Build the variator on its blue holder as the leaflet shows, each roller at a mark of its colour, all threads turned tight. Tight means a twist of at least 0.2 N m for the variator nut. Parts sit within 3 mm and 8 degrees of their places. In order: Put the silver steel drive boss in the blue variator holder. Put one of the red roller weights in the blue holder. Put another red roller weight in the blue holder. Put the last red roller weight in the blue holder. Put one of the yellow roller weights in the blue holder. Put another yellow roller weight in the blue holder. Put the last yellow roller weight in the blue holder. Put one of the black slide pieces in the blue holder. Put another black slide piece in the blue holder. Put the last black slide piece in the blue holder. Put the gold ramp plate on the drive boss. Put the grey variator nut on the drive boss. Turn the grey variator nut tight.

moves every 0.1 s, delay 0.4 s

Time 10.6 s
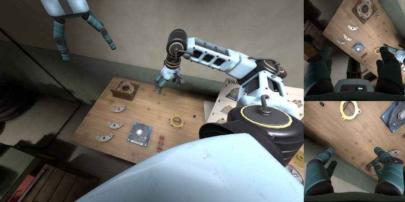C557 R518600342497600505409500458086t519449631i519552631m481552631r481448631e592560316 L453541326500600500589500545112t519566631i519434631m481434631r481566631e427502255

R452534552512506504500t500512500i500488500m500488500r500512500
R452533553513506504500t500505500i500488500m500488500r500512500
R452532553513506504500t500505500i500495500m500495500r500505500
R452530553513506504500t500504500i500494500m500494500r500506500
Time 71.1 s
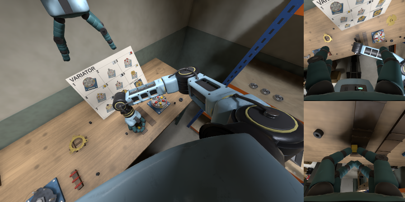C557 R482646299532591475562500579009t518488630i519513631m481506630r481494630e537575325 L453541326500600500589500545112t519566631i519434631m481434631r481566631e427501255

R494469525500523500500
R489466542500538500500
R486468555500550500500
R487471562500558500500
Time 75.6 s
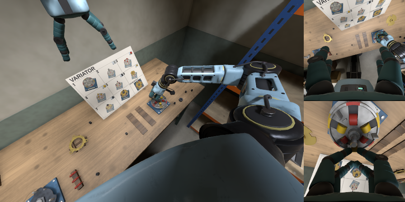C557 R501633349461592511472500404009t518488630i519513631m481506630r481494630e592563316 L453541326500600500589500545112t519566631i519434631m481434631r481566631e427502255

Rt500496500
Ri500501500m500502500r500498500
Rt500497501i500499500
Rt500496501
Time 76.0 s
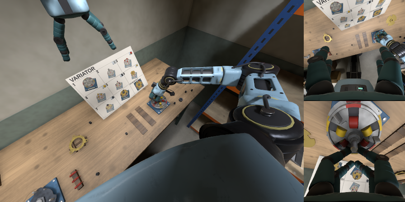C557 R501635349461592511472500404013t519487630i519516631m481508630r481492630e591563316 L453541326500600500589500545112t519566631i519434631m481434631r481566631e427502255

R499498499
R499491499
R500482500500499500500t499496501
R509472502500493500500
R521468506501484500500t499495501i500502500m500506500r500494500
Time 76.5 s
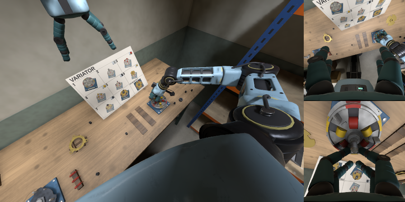C557 R501635349462592511472500404016t519484630i519517631m481511630r481490630e591563316 L453541326500600500589500545112t519566631i519434631m481434631r481566631e427502255

R541473512500471500500t500499501m500507501r500493501
R558483518500459500500t500501500m500507501r500493501
R570491522500452500500
R575495524500447500500i500501500r500497500
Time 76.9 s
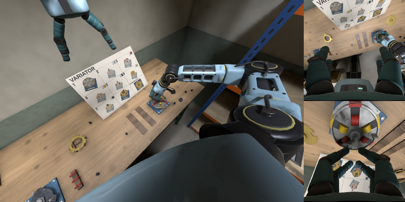C557 R503630349461592510475500403020t518481631i519517631m481511630r481489630e592562316 L453541326500600500589500545112t519566631i519434631m481434631r481566631e427502255

R576497525500446500500m500502500r500498500
R576498524500445500500
R576498524500445500500
R577499523501444499500
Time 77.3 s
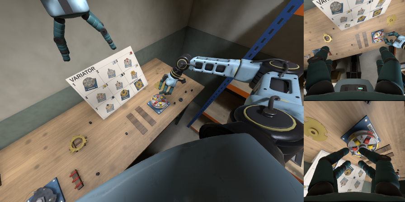C557 R520625355461592494515500401021t518481631i519518631m481518631r481483631e598558311 L453541326500600500589500545112t519566631i519434631m481434631r481566631e427502255

R577499523501444499500
R576501522501445499500
R572510521501448499500
R565521518501454498500
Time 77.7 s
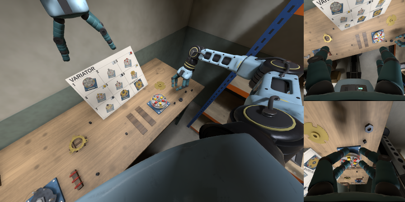C557 R543625362470592475566501425022t518481631i519519631m481519631r481481631e598557311 L452541326500600500589500545112t519566631i519434631m481434631r481566631e427502255

R549530513501465498500
R533534508500476498500
R518530503
R508523501501493498500
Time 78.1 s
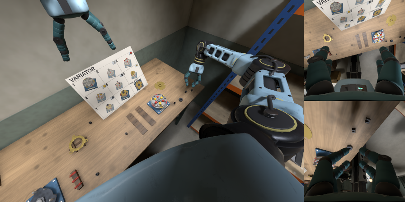C557 R567626370488593464596502472022t518481631i519519631m481519631r481481631e593559315 L452541326500600500589500545112t519566631i519434631m481434631r481566631e426501255

R503514499
hold
R500502498
hold
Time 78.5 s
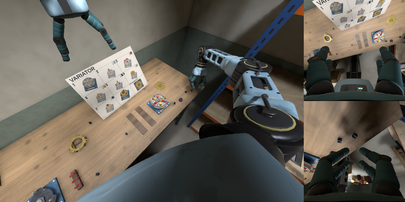C557 R577636373498593462600502497022t518481631i519519631m481519631r481481631e586563319 L452541326500600500589500545112t519566631i519434631m481434631r481566631e426501255

hold
hold
hold
R499500499500511500500
R498500501500523500500
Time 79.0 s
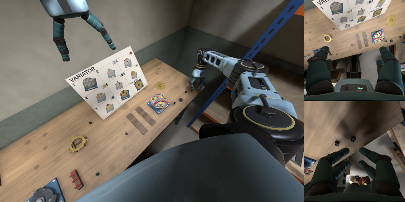C557 R578638373499593463600500499022t518481631i519519631m481519631r481481631e585565319 L452541326500600500589500545112t519566631i519434631m481434631r481566631e427501255

R498501502500539499500
R497502503500551499500e505500497
R498503503500559499500
R498503503500563500500
R497503503500565500500
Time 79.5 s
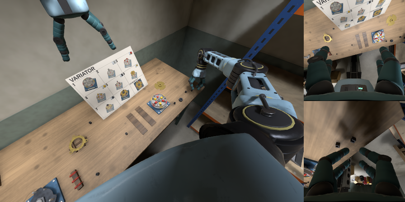C557 R578639373495593464599500486022t518481631i519519631m481519631r481481631e585565320 L452541326500600500589500545112t519566631i519434631m481434631r481566631e427501255

R496503503500566500500
R496503503501566500500
R496503503501566501500
R495503503501566501500
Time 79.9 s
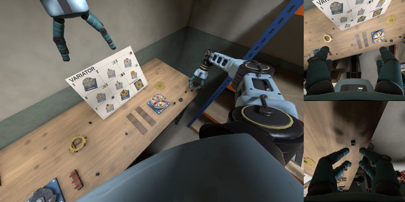C557 R576640375473593475568499426022t518481631i519519631m481519631r481481631e591564316 L452541326500600500589500545112t519566631i519434631m481434631r481566631e427501255

R495504502501565501500
R495505502500559501500
R495507501500550501500t500505500i500496500m500496500r500504500
R496511500500534501500
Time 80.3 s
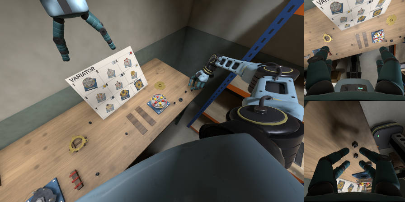C557 R575642377464593495513500401022t518481631i519519631m481519631r481481631e598561310 L452541326500600500589500545112t519566631i519434631m481434631r481566631e426501255

R497514500t500505500i500496500m500496500r500504500
R499513499t500505500i500496500m500496500r500504500
R500510499t500505500i500496500m500496500r500504500
Rt500505500i500496500m500496500r500504500
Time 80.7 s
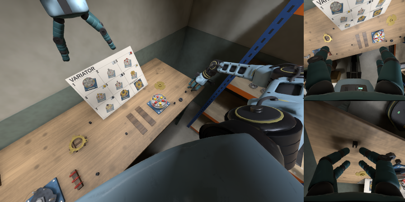C557 R574644379468593517454500411018t518483631i519518631m481518631r481482631e605557303 L452541326500600500589500545112t519566631i519434631m481434631r481566631e426502255

Rt501500500i500501500m500496500r500504500
Rm500496500r500504500
Rm500496500r500504500
Rm500496501r500504501
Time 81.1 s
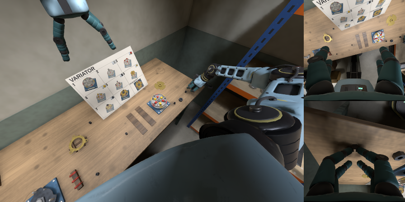C557 R574648379469593520445500417009t518489631i519514631m481513631r481487631e605557303 L452541326500600500589500545112t519566631i519434631m481434631r481566631e427502255

R499499499m500496500r500504500
Rt500501500i500499500m500499500r500501500
Rt500504498i500494498m500495497r500504497
Rt500508497i500489496m500491495r500509495
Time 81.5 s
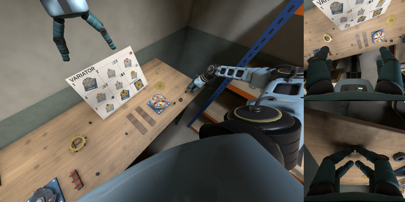C557 R574648379469593520445500417011t519488631i519515631m481509631r481491631e605557303 L452541326500600500589500545112t519566631i519434631m481434631r481566631e427502255

Rt500509496i500487495m500488494r500512494
Rr500511495
R499494498
R498488498i500487495
R491478496501501500500
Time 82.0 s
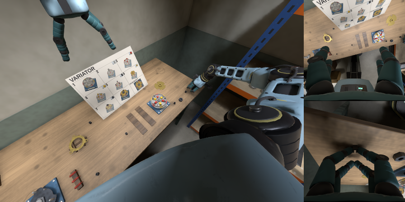C557 R574648379469593520445500417008t519490631i519514631m481506630r481494630e605558303 L452541326500600500589500545112t519566631i519434631m481434631r481566631e426502255

R481470493501502500500
R466463488500503500500
R453461483500504500500
R443462480500504500500
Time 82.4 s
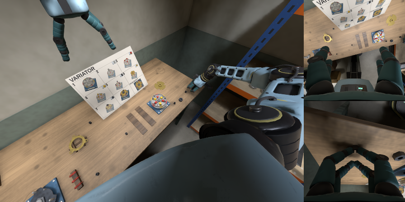C557 R573647379469593520445500417007t519490630i519514631m481506630r481494630e605556302 L452541326500600500589500545112t519566631i519434631m481434631r481566631e426502255

R438466479500505500500
R433476478500505500500
R430485477500506500500
R428492476500506500500
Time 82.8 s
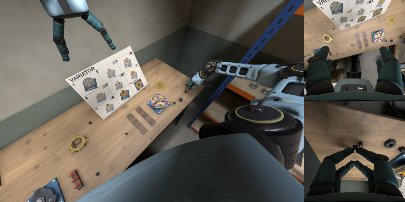C557 R565638376470593521443500418007t519490630i519514631m481506630r481494630e607553300 L452541326500600500589500545112t519566631i519434631m481434631r481566631e426502255

R428496476500506500500e481516524
R427496476500506501500
R427495476500506501500
R428493476500506501500
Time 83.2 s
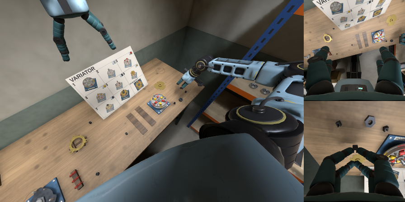C557 R546629370471593523438500421007t519490630i519514631m481506630r481494630e607553301 L452541326500600500589500545112t519566631i519434631m481434631r481566631e427502255

R432493477500506501500
R443497480501505501500
R456503484
R472508489
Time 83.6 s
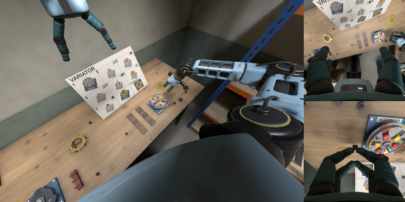C557 R521628362473593524433500426007t519490630i519514631m481506630r481494630e598560311 L452541326500600500589500545112t519566631i519434631m481434631r481566631e427502255

R485510494500501500500
R494508496
R498504498500501500500
hold
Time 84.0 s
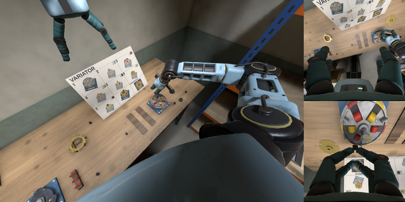C557 R506627357474593526429500429007t519490630i519514631m481506630r481494630e591564316 L453541326500600500589500545112t519566631i519434631m481434631r481566631e427501255

hold
hold
hold
hold
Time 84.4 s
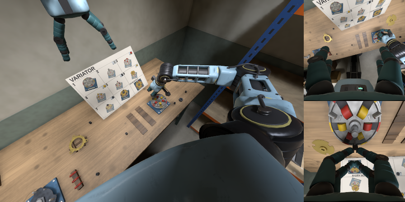C557 R502630356474593526429500430007t519490630i519514631m481506630r481494630e588566318 L453541326500600500589500545112t519566631i519434631m481434631r481566631e427501255

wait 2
R500500499
R501501498500499500500t500506498
R501503498
R501503498
R500504499
R500503499
R499504499
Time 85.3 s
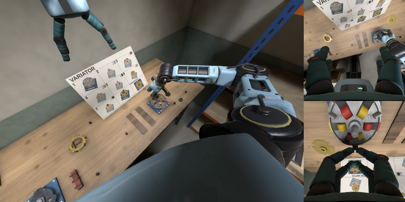C557 R502630356474593526429500430007t519490630i519514631m481506630r481494630e588566318 L453541326500600500589500545112t519566631i519434631m481434631r481566631e427502255

R499505500
R498506500
R498506501
R498506500t500504499i500494498m500495498r500505498
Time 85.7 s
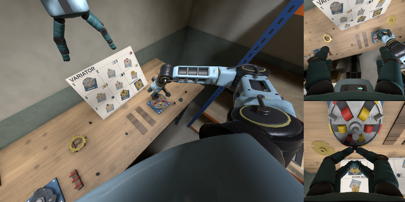C557 R502632356474593526429500430007t519490631i519513631m481506630r481494630e588567317 L453541326500600500589500545112t519566631i519434631m481434631r481566631e427502255

R499506500t500499500i500499500m500501500r500501500
Rt500498500i500502500m500502500r500498500
Rt500496500i500504500m500504500r500496500
Rt500494500i500506500m500508500r500491500
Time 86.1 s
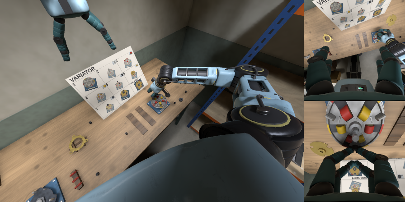C557 R502633357474593526429500430007t519490631i519513631m481506630r481494630e587567318 L453541326500600500589500545112t519566631i519434631m481434631r481566631e427502255

Rt500493500i500507500m500508500r500491500
Rt500493500i500507500m500507500
Rt499494500i500506500
Rt499495501m500502501r500498501
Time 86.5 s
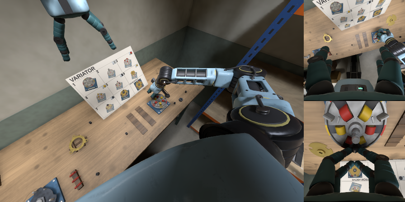C557 R502635357474593526429500430011t519488631i519515631m481508630r481492630e587568318 L453541326500600500589500545112t519566631i519434631m481434631r481566631e427502255

R500496499t500498501i500500501m500499500r500501500
R500487499t500503500i500493499m500494499r500506499
R508481501500498500500t500507498i500487497m500489496r500511496
R521478505500494500500t500509497i500487495m500488495r500512495
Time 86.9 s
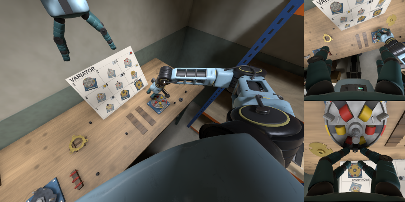C557 R502635357474593526429500430024t519481630i519522630m481516630r481484630e587568318 L453541326500600500589500545112t519566631i519434631m481434631r481566631e427502255

R539483510500490500500t500505498i500492497m500493497r500507497
R556491515500485500500t500499501i500500501m500502501r500498501
R569498519500483500500t500494502i500507503m500510503r500490503
R576501521501481500500t500493503i500509504m500512504r500488504
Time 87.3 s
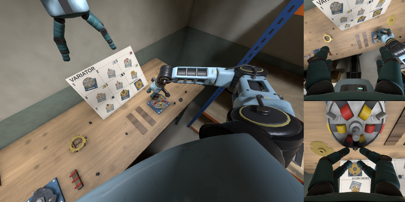C557 R502633357474593526429500429018t518483630i519517630m481512630r481488630e588567317 L453541326500600500589500545112t519566631i519434631m481434631r481566631e427502255

R578501522501480500500
R579501522501480500500m500505501
R578504522500480500500t500499500r500498500
R577508521500480500500m500501500
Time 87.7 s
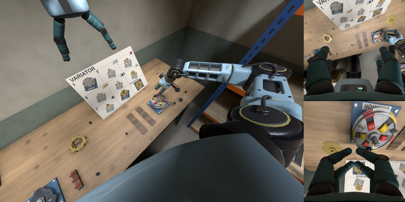C557 R516629361471593522439500421010t518486630i519512629m481510629r481491629e597561311 L453541326500600500589500545112t519566631i519434631m481434631r481566631e427502255

R569513519501482500500
R555517515501485500500
R538518510501490500500
R521517505
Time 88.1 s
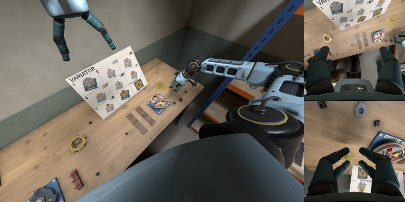C557 R540630368467593516456500410021t518481631i519519631m481518631r481481631e605555303 L452541326500600500589500545112t519566631i519434631m481434631r481566631e427502255

R510512501
R503507499
hold
hold
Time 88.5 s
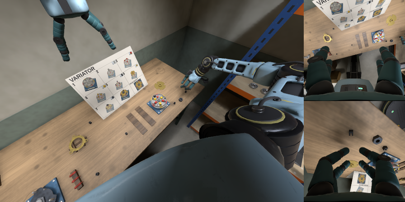C557 R559635373464593510472500404022t518481631i519519631m481519631r481481631e606554302 L452541326500600500589500545112t519566631i519434631m481434631r481566631e426502255

hold
hold
hold
hold
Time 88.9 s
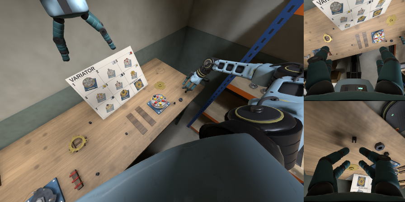C557 R561638374464593510474500403022t518481631i519519631m481519631r481481631e605555303 L452541326500600500589500545112t519566631i519434631m481434631r481566631e427502255

R498511499500503500500
R498521500500507500500t500505500i500494500m500495500r500505500
R498527500500507500500
R499525500t500505500m500495500
R499518499t500505500i500494500m500495500r500505500
R499511499t500505500i500494500m500495500r500505500
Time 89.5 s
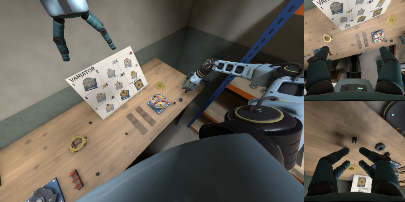C557 R561640374464593510473500404021t518481631i519519631m481519631r481481631e605556303 L452541326500600500589500545112t519566631i519434631m481434631r481566631e427502255

Rt500505500i500494500m500495500r500505500
Rt500500499i500499499m500495500r500505500
Rt500500499m500495500r500505500
R500501499m500495500r500505500
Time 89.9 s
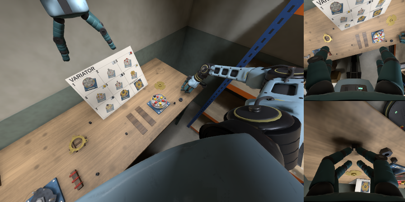C557 R561647375465593512468500405008t518488631i519512632m481512631r481488631e603559304 L452541326500600500589500545112t519566631i519434631m481434631r481566631e427502255

Rt500503499i500494498m500498499r500502499
Rt500507498i500489497m500493497r500506497
Rt500510496i500485494m500489493r500510494
Rt500510496i500485494m500488494r500511494
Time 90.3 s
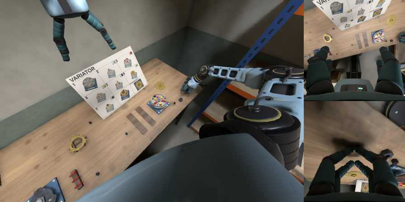C557 R561648375465593512468500405010t518487631i519513632m481507631r481493631e603559305 L452541326500600500589500545112t519566631i519434631m481434631r481566631e427502255

Rm500489494
hold
R500498499
R500494499
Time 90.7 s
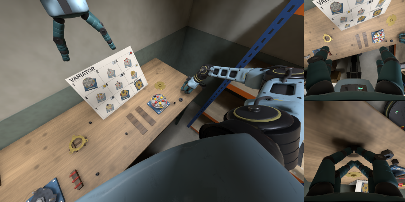C557 R561648375465593512468500405007t518488631i519511632m481506630r481494630e603559305 L452541326500600500589500545112t519566631i519434631m481434631r481566631e427502255

R499487498
R497473497501498500500
R492459493501494500500
R481449485500484500500
R468448475500473500500
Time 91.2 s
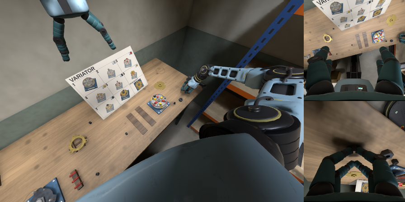C557 R561648375465593512468500405007t518488631i519511632m481506630r481494630e603559305 L452541326500600500589500545112t519566631i519434631m481434631r481566631e427502255

R455461464499460500500
R444477456499450500500
R437490451499444500500e485510519
R433496449500441500500
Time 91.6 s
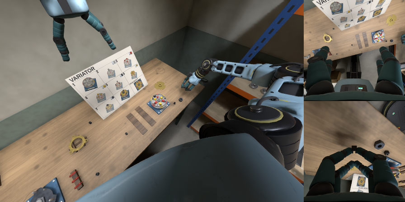C557 R558636372464593510476501403007t518489631i519511632m481506630r481494630e606555302 L452541326500600500589500545112t519566631i519434631m481434631r481566631e426502255

R432498448500440500500
R432498447499441500500
R432498447499441500500
R435497449499444500500
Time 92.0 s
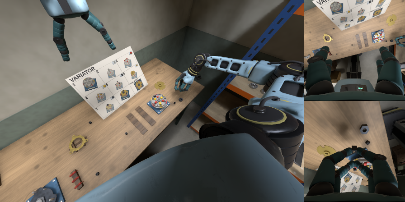C557 R541629359465593491525500403007t518489631i519512632m481506630r481494630e605555304 L452541326500600500589500545112t519566631i519434631m481434631r481566631e427502255

R444498456500452501500
R457499466500463501500
R473503478500477501500
R487507488
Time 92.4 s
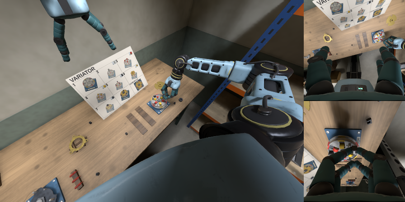C557 R521629343477593472578500437007t518489631i519512632m481506630r481494630e596561313 L452541326500600500589500545112t519566631i519434631m481434631r481566631e427502255

hold
R499504497
hold
hold
